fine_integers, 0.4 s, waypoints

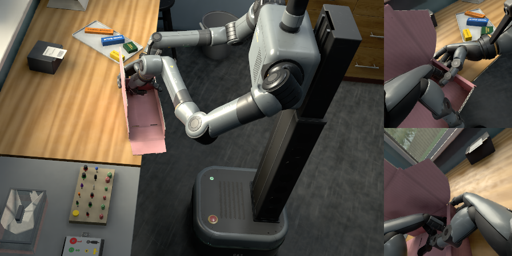R 566 -161 809, -8 97 -25, 97 2 -24, 50, tips 29 0 123, 27 89 125, 6 43 69, -13 41 62. L 500 -147 803, -40 -20 -89, -90 26 35, 96, tips 19 15 121, 28 -99 126, 6 -102 127, -12 -32 89. Base. Camera 445 1206 2095, -8 -67 -74, -99 -1 11
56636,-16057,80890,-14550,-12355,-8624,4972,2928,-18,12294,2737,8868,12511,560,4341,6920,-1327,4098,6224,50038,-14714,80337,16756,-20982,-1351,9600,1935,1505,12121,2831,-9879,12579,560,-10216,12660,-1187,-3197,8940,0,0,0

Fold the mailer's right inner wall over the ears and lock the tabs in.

56252,-15295,78803,-14191,-12523,-8836,3685,1729,517,12386,2732,8912,12516,560,4367,7202,-1327,4098,6424,49782,-14986,79736,16277,-21048,-1317,9555,1794,1077,12210,2957,-10830,12207,560,-10680,12431,-1180,-3193,8940,0,0,-1
